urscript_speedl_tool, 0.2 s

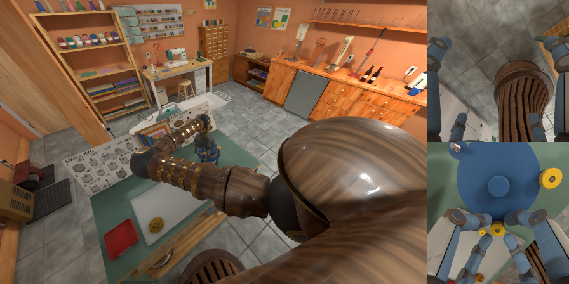R -58 783 653, 0 100 0, 42 0 -91, 38, tips 0 -28 179, 29 0 178, 0 29 179, -28 0 179. L -463 925 -398, 0 100 0, -76 0 65, 195, tips 0 110 179, 110 0 179, 0 -110 179, -110 0 179. Base. Head -36 46. Camera 1792, 0 72 70, 100 0 0

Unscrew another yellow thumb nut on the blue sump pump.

speedl(in_tool([0.000, 0.000, 0.003, -0.01, 0.04, 1.81]), a=5) # right
rq_move(215) # right
set_thumb([0.000, 0.024, 0.000]) # right
set_index([-0.024, 0.000, 0.000]) # right
set_middle([-0.002, -0.029, 0.004]) # right
set_ring([0.023, 0.000, 0.001]) # right
speedl(in_tool([0.000, 0.000, 0.000, 0.00, 0.00, 0.00]), a=5) # left
rq_move(0) # left
set_thumb([0.000, 0.000, 0.000]) # left
set_index([0.000, 0.000, 0.000]) # left
set_middle([0.000, 0.000, 0.000]) # left
set_ring([0.000, 0.000, 0.000]) # left
set_base([0.000, 0.000, 0.00])
set_head([0.00, 0.00])
